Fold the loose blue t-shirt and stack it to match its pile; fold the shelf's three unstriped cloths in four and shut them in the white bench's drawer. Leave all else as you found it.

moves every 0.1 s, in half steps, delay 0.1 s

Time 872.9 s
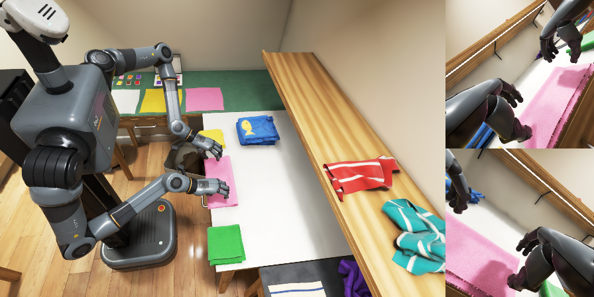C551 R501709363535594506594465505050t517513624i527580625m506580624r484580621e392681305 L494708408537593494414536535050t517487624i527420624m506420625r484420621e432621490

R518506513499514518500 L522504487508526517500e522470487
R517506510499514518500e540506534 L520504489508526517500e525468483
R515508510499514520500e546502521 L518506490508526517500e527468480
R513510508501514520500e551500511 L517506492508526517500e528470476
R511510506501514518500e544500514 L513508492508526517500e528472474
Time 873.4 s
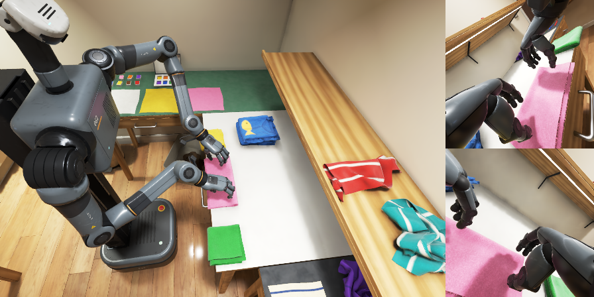C551 R505711366518598502598483492050t517513624i527580625m506580624r484580621e403683313 L499710405519598494421519558050t517487624i527420624m506420625r484420621e439613485

R509510505499514518500e541498512 L511510493508526515500e529474470
R507510505500512516500e542496506 L509510495508524515500
R504512503500510514500e536496501 L507510497506522515500
R502514500500508512500e526496502 L505510497506520513500
R502520500499506508500e514498502 L502518498505514509500
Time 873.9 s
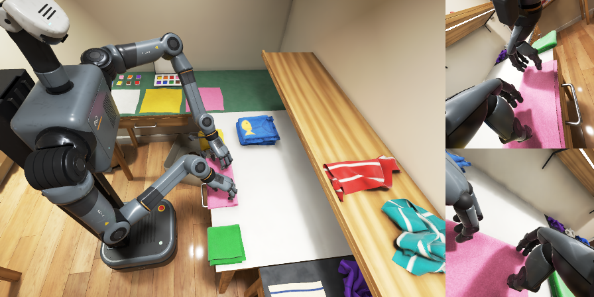C551 R506714367502600500598498480050t517513624i527580625m506580624r484580621e413682315 L501713403503600498435504576050t517487624i527420624m506420625r484420621e446607476

R500528500 L502526500503508505500
R498532500 L500534502
R498530500 L500536500
R500518500 L498524500
hold
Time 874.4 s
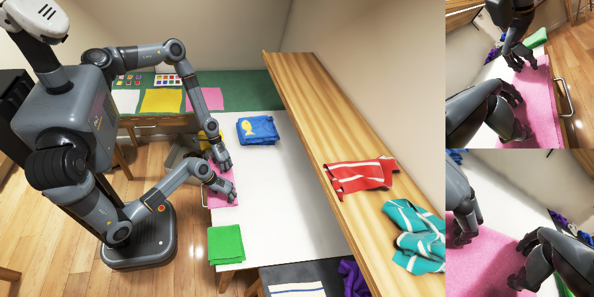C551 R506722367500600500598500478050t517513624i527580625m506580624r484580621e413682315 L501721403500600500439500579050t517487624i527420624m506420625r484420621e447613474

L500500500
hold
hold
L500502500500500502500
R500500500502498500500i500501500 L500502500498500502500m500500499
